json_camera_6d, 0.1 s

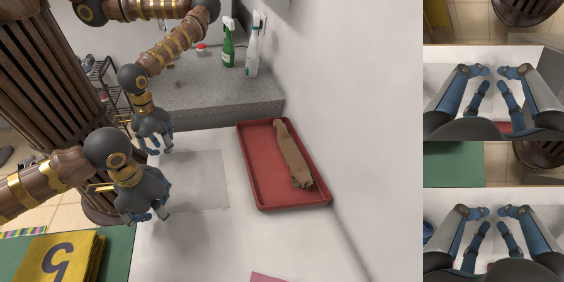R -169 200 580, 9 66 75, 64 -62 47, 31, tips 0 -26 179, 25 0 179, 0 25 178, -25 0 179. L -190 22 746, 10 69 72, -76 -41 50, 32, tips 0 26 179, 25 0 179, 0 -26 179, -25 0 179. Base. Camera 1419, -5 -68 -74
{"right": {"position": [-0.169, 0.200, 0.580], "rotation": [-0.767, -0.433, 0.474, 0.635, -0.616, 0.466], "gripper": 0.031, "thumb": [0.000, -0.026, 0.179], "index": [0.025, 0.000, 0.179], "middle": [0.000, 0.025, 0.178], "ring": [-0.025, 0.000, 0.179]}, "left": {"position": [-0.190, 0.022, 0.746], "rotation": [-0.639, 0.598, -0.484, -0.763, -0.412, 0.498], "gripper": 0.032, "thumb": [0.000, 0.026, 0.179], "index": [0.025, 0.000, 0.179], "middle": [0.000, -0.026, 0.179], "ring": [-0.025, 0.000, 0.179]}, "base": [0.000, 0.000, 0.000]}

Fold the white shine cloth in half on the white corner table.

{"right": {"position": [-0.165, 0.204, 0.587], "rotation": [-0.768, -0.442, 0.464, 0.638, -0.592, 0.492], "gripper": 0.032, "thumb": [0.000, -0.026, 0.179], "index": [0.026, 0.000, 0.179], "middle": [0.000, 0.025, 0.179], "ring": [-0.026, 0.000, 0.179]}, "left": {"position": [-0.187, 0.027, 0.751], "rotation": [-0.641, 0.587, -0.494, -0.765, -0.439, 0.471], "gripper": 0.032, "thumb": [0.000, 0.026, 0.179], "index": [0.026, 0.000, 0.179], "middle": [0.000, -0.026, 0.179], "ring": [-0.025, 0.000, 0.179]}, "base": [0.000, 0.000, 0.000]}
